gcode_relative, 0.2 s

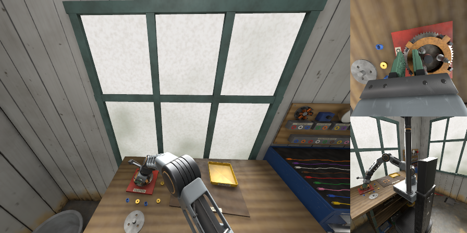R 501 418 76, 5 50 -86, 100 -8 1, 20. Base. Camera 32 170 771, 89 3 -46, 4 -100 0

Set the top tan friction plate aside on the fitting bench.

G91 G1 X-0.5 Y-0.1 Z-4.3
